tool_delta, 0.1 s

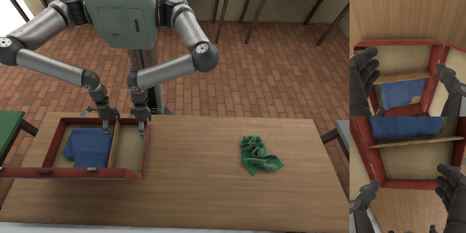R -334 839 445, 1 98 -21, 4 20 98, 100, tips 0 -60 145, 23 58 147, 0 58 146, -23 59 146. L -158 836 436, -2 98 -20, -4 -20 -98, 101, tips 0 60 145, 23 -58 146, 0 -59 146, -23 -59 147. Base. Camera 1100, 1 86 51, 100 -1 0

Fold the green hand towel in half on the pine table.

R501500500500500500501t500500500i500500500m500500500r500499500 L499500500t500500500i500500500m500500500r500500500 B502559500
